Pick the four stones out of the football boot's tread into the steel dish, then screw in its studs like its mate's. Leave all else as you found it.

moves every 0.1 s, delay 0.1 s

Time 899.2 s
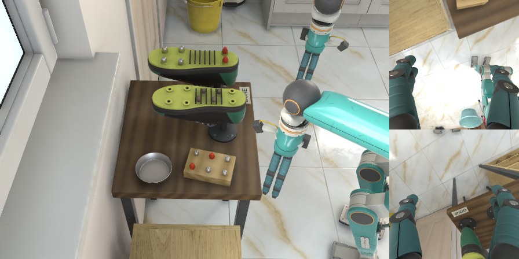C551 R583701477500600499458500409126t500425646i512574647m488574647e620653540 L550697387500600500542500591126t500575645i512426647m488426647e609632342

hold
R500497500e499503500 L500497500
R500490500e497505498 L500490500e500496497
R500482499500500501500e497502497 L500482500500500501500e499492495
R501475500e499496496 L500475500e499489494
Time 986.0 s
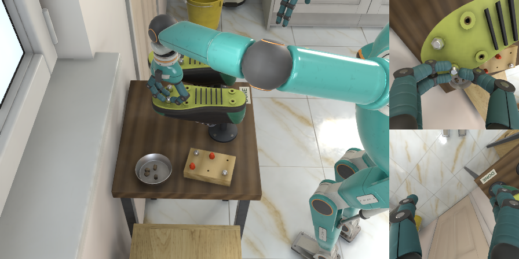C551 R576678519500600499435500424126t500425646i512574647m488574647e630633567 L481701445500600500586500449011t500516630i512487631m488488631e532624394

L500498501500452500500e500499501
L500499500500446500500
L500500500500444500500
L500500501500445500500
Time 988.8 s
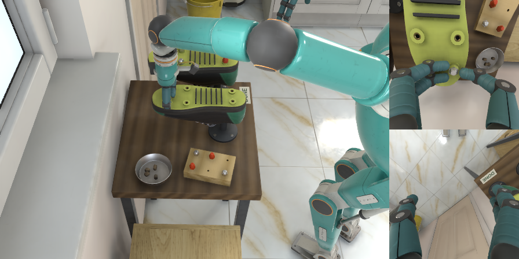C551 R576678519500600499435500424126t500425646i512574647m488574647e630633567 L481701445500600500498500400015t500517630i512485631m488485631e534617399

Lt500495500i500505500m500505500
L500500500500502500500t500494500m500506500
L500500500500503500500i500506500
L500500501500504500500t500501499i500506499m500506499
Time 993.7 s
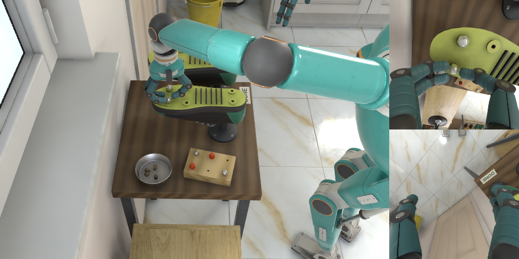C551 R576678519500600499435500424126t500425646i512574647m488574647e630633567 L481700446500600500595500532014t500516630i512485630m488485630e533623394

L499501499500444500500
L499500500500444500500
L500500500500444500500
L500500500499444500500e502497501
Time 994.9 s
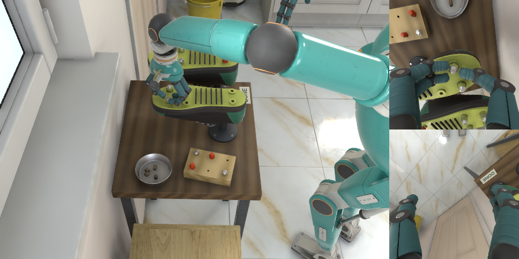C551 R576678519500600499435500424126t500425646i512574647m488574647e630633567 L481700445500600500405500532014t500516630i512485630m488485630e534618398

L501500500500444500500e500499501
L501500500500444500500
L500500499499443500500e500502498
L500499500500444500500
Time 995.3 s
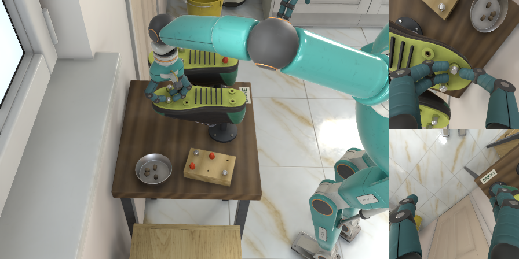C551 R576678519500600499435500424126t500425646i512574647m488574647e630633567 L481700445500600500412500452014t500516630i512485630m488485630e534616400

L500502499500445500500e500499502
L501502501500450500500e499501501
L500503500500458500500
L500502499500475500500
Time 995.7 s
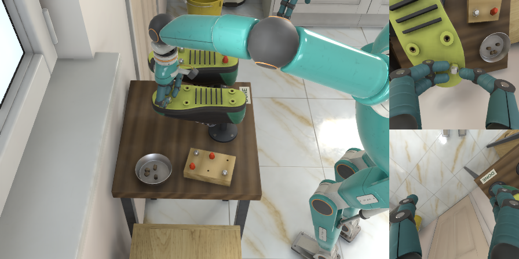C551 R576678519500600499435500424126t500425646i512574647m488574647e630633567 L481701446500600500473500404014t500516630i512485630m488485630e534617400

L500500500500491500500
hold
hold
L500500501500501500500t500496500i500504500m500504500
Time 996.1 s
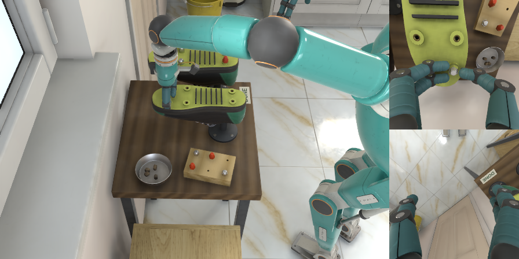C551 R576678519500600499435500424126t500425646i512574647m488574647e630633567 L481701445500600500496500400014t500516630i512485630m488485630e535616400

L500500501500503500500t500495500i500505500m500505500
L500499500500504500500i500505500m500505500
L500499500500507500500t500501500i500505500m500505500
L500500501500520500500i500505500m500505500
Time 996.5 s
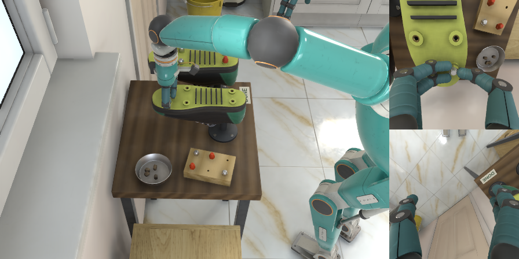C551 R576678519500600499435500424126t500425646i512574647m488574647e630633567 L481701445500600500493500400008t500513630i512488631m488489630e534616400

L500501500500534500500i500505500m500505500e498506494
L500501499500546500500t500498499i500501500m500501499
L499501499500552500500t500495497i500501498m500502498
L499501499500555500500t500494497
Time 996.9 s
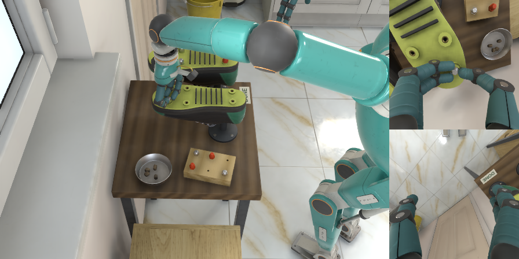C551 R576678519500600499435500424126t500425646i512574647m488574647e630633567 L481701446500600500449500414005t500515630i512493631m488492631e534618398

L499500499500556500500t500494498i500504498m500505498
L499500500500556500500t500494498i500505498e498507494
L499500500500556500500t500494497i500506497m500506497
L499501500500556500500t500493496m500507496
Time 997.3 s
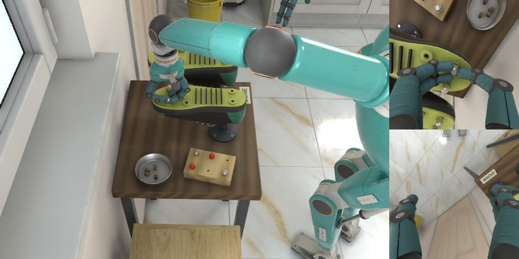C551 R576678519500600499435500424126t500425646i512574647m488574647e630633567 L481701445500600500402500479005t500513630i512491631m488491631e533620396

L499501500500556500500
L499500500500556500500t500492496i500507496m500508496
L499500501500556500500e498506497
L499500501500556500500t500491495i500508495m500509495
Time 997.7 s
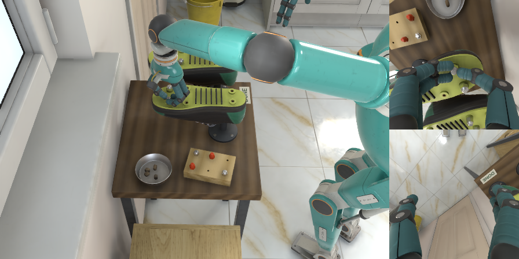C551 R576678519500600499435500424126t500425646i512574647m488574647e630633567 L481701445500600500419500558005t500513630i512491631m488491631e533622396

L500500501500556500500
L500500500500556500500
L500500500500556500500
L500500500500556500500e499504497
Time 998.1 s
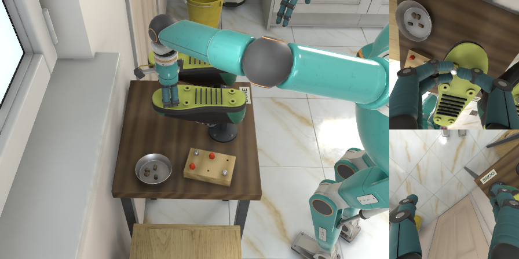C551 R576678519500600499435500424126t500425646i512574647m488574647e630633567 L481701446500600500478500597004t500513630i512491631m488491632e532623394

L500500501500556500500
L500500500500556499500
L500500500500556499500
L500500500500556500500
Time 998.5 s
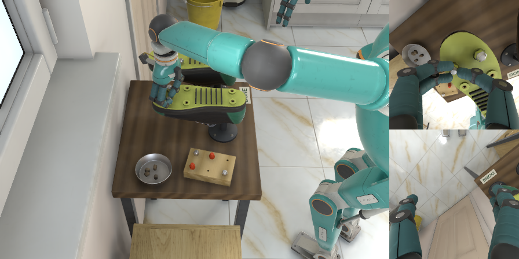C551 R576678519500600499435500424126t500425646i512574647m488574647e630633567 L481701446500600500565500576004t500513630i512491631m488491632e532625394

L500500500500557500500
L500500500500557500500e500498502
L500500500500555500500
L500500500500550500500
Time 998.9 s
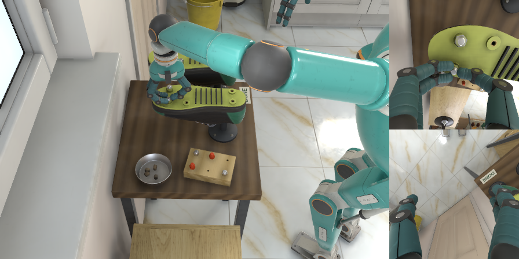C551 R576678519500600499435500424126t500425646i512574647m488574647e630633567 L481701446500600500600500503004t500513630i512491631m488491632e532625394

L500500500500541500500
L500500500500524500500t500491494i500509494m500510494
L500500500500509500500t500492495i500508495m500509495
Lt500493496i500507496m500508495
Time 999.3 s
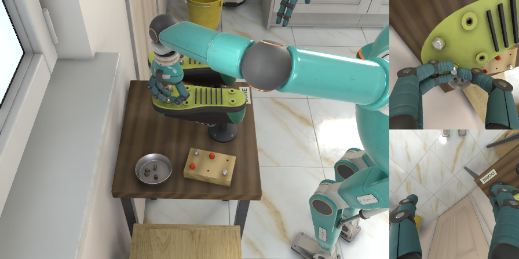C551 R576678519500600499435500424126t500425646i512574647m488574647e630633567 L481701445500600500585500448004t500513630i512491631m488491632e532625393

hold
Lt500495497i500505497m500506497
L500500500500499499500t500498499i500502499m500502499
Lt500501500i500499500m500499500
L500500500500498500500t500502500i500498500m500498500
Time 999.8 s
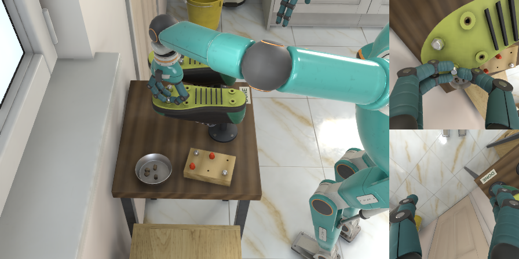C551 R576678519500600499435500424126t500425646i512574647m488574647e630633567 L481701445500600500585500447005t500513630i512491631m488491632e532625394

Lt500504500i500496500m500496500
L500500500500497500500t500505500i500495500m500495500
L500500500500494500500t500502500i500495500m500495500
L500499500500485500500m500497499
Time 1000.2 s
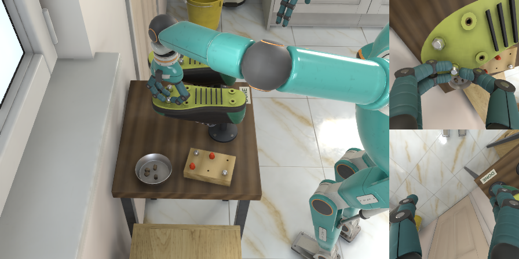C551 R576678519500600499435500424126t500425646i512574647m488574647e630633567 L481701445500600500586500449012t500517630i512488631m488488632e532625394

L500498500500473500500t500499499
L500498501500460500500
L500498501500450500500e500499501
L500499500500445501500t500499500i500500499
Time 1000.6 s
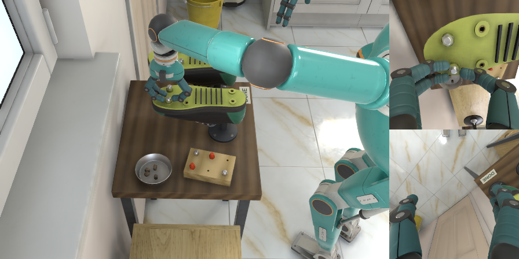C551 R576678519500600499435500424126t500425646i512574647m488574647e630633567 L481701445500600500597500476015t500517630i512485631m488485631e532624394

L499500499500444501500
L499500500500444500500
L500500501500444500500
L500501501500444500500
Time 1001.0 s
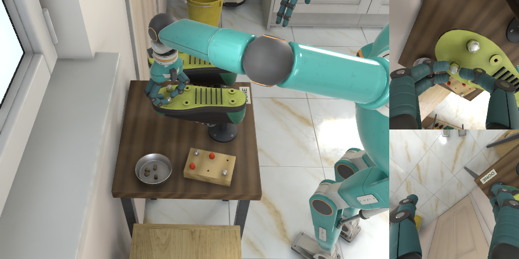C551 R576678519500600499435500424126t500425646i512574647m488574647e630633567 L481700446500600500578500562014t500516629i512485630m488485631e533622395

L500501500500446500500e500498503
L500502499500454500500
L500503500500465500500
L500502500500481500500
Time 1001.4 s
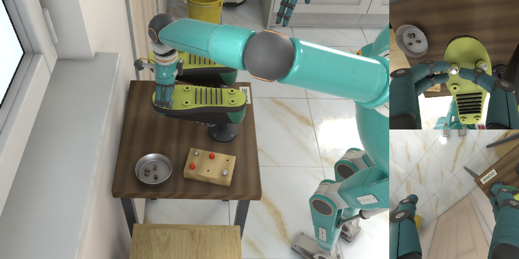C551 R576678519500600499435500424126t500425646i512574647m488574647e630633567 L481701446500600500513500599014t500516629i512485630m488485631e533621396

hold
L500500500500499500500
hold
hold
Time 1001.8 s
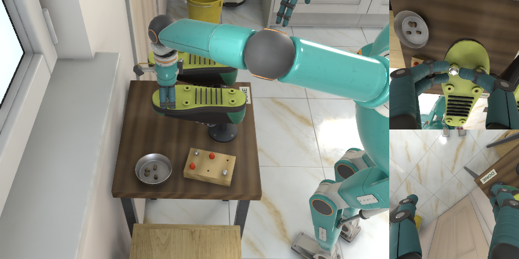C551 R576678519500600499435500424126t500425646i512574647m488574647e630633567 L481701446500600500495500600014t500516629i512485630m488485631e533621397

L500500501500501500500t500496500i500504500m500504500
L500500501500503500500t500495500i500505500m500505500
L500500500500504500500m500505500
L500500500500507500500t500496500i500505500m500505500
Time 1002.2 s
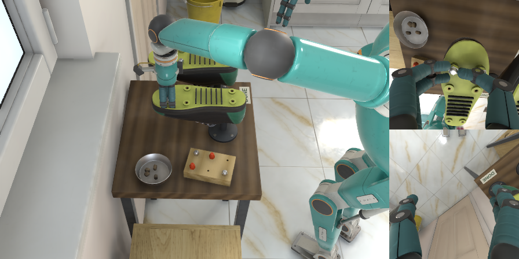C551 R576678519500600499435500424126t500425646i512574647m488574647e630633567 L481701446500600500497500600008t500513629i512488630m488487631e533621397

L500500499500515500500t500502500i500505500m500505500
L500500499500525500500i500500501m500506499
L500501500500539500500t500499499i500501500m500504499
L500501501500548500500t500495497i500502498m500502498e497507497
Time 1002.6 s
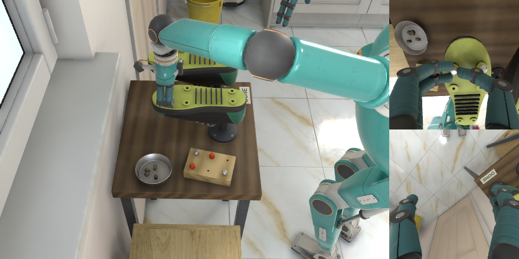C551 R576678519500600499435500424126t500425646i512574647m488574647e630633567 L481701446500600500519500598005t500514630i512491631m488491632e533621396

L500500501500543500500t500491496i500505497m500504497
L499501500500534500500t500489494i500508495m500506495
L499500500500529500500t500490494
L499500500500526500500i500509495
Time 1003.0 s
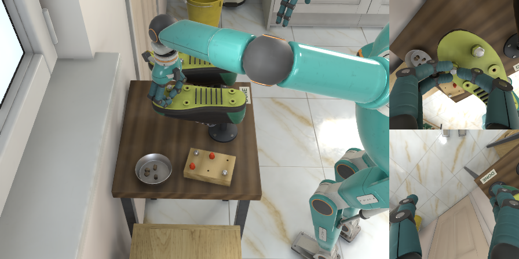C551 R576678519500600499435500424126t500425646i512574647m488574647e630633567 L481701446500600500572500569005t500513630i512490631m488491631e532623395

L499500500500516500500
Li500510494m500504497
hold
hold
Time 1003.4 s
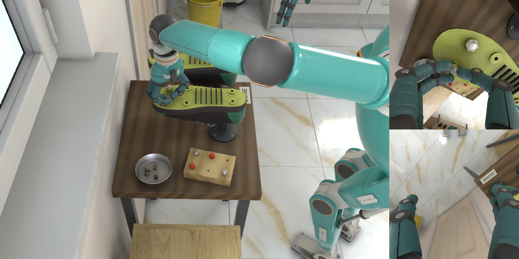C551 R576678519500600499435500424126t500425646i512574647m488574647e630633567 L481701446500600500587500550005t500513630i512489632m488493630e532623395

Lt500495497i500506497m500502499
L499500501500499500500t500501500i500501500m500499500
L499500501500498500500t500502500i500498500m500498500
Lt500503500i500497500m500497500
L499500501500498500500t500504500i500495500m500495500
L499497501500497500500
